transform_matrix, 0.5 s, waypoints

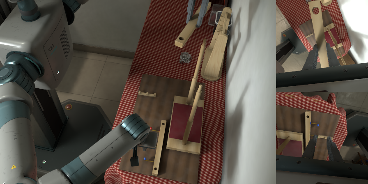R 515 -268 154, -1 26 -97, -100 -3 0, 33. L 632 88 476, -2 -6 -100, 95 -30 0, 27. Base. Camera 616 -713 1113, -13 58 -80, 97 22 0
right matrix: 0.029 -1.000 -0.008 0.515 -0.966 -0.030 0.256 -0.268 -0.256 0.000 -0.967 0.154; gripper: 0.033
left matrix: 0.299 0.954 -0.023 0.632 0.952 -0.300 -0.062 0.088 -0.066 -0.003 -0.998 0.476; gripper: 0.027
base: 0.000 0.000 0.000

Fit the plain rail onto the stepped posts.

right matrix: 0.029 -1.000 -0.008 0.515 -0.966 -0.030 0.256 -0.269 -0.256 0.000 -0.967 0.154
left matrix: -0.007 1.000 0.008 0.678 0.998 0.007 -0.062 -0.038 -0.062 0.007 -0.998 0.469; gripper: 0.017
